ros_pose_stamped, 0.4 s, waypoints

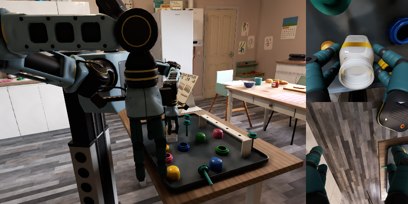R 292 -450 293, 0 0 -100, -34 94 0, 112, tips 19 -66 131, 19 66 131, -19 66 131, -19 -66 131. L 288 115 71, 0 0 -100, 29 -96 0, 50, tips 18 33 131, 19 -34 131, -19 -34 132, -19 33 132. Base. Camera 374 -766 492, -19 94 -29, 98 18 -5
right_pose: {position: {x: 0.2920, y: -0.4500, z: 0.2928}, orientation: {x: -0.172, y: 0.985, z: -0.002, w: 0.001}}
right_gripper: {position: 0.1117}
right_thumb: {thumb_x: 0.0186, thumb_y: -0.0659, thumb_z: 0.1311}
right_index: {index_x: 0.0186, index_y: 0.0659, index_z: 0.1311}
right_middle: {middle_x: -0.0186, middle_y: 0.0658, middle_z: 0.1312}
right_ring: {ring_x: -0.0186, ring_y: -0.0658, ring_z: 0.1312}
left_pose: {position: {x: 0.2883, y: 0.1147, z: 0.0711}, orientation: {x: -0.989, y: -0.147, z: -0.001, w: 0.001}}
left_gripper: {position: 0.0503}
left_thumb: {thumb_x: 0.0183, thumb_y: 0.0326, thumb_z: 0.1312}
left_index: {index_x: 0.0186, index_y: -0.0339, index_z: 0.1315}
left_middle: {middle_x: -0.0186, middle_y: -0.0341, middle_z: 0.1316}
left_ring: {ring_x: -0.0186, ring_y: 0.0329, ring_z: 0.1315}
base: {forward: 0.0000, left: 0.0000, turn_left: 0.000}

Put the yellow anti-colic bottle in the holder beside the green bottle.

right_pose: {position: {x: 0.2919, y: -0.4504, z: 0.2926}, orientation: {x: -0.172, y: 0.985, z: -0.002, w: 0.001}}
right_thumb: {thumb_x: 0.0186, thumb_y: -0.0658, thumb_z: 0.1312}
right_index: {index_x: 0.0186, index_y: 0.0657, index_z: 0.1312}
right_middle: {middle_x: -0.0186, middle_y: 0.0657, middle_z: 0.1312}
right_ring: {ring_x: -0.0186, ring_y: -0.0657, ring_z: 0.1312}
left_pose: {position: {x: 0.2878, y: 0.1149, z: 0.0716}, orientation: {x: -0.989, y: -0.147, z: -0.001, w: 0.001}}
left_gripper: {position: 0.0329}
left_thumb: {thumb_x: 0.0183, thumb_y: 0.0129, thumb_z: 0.1261}
left_index: {index_x: 0.0186, index_y: -0.0015, index_z: 0.1216}
left_middle: {middle_x: -0.0186, middle_y: -0.0025, middle_z: 0.1217}
left_ring: {ring_x: -0.0186, ring_y: 0.0010, ring_z: 0.1217}
base: {forward: 0.0003, left: -0.0004, turn_left: 0.000}
